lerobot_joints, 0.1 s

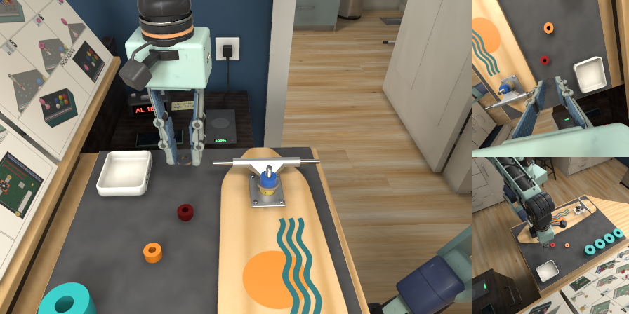R joints 60 49 54 72 -38 79 -74, 535 -298 110, -1 1 -100, 92 -40 -2, 26. Torso joints 274. Base. Camera 603 149 466, -25 -73 -64, -95 32 0
{"j1.pos": 59.9, "j2.pos": 48.9, "j3.pos": 54.5, "j4.pos": 71.5, "j5.pos": -38.4, "j6.pos": 79.0, "j7.pos": -74.1, "grip.pos": 19, "t1.pos": 274.4, "forward.pos": 0.0, "left.pos": 0.0, "turn_left.pos": 0.0}

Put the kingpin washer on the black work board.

{"j1.pos": 58.8, "j2.pos": 51.9, "j3.pos": 52.2, "j4.pos": 72.8, "j5.pos": -40.3, "j6.pos": 74.0, "j7.pos": -73.2, "grip.pos": 16, "t1.pos": 274.3, "forward.pos": 0.0, "left.pos": 0.0, "turn_left.pos": 0.0}
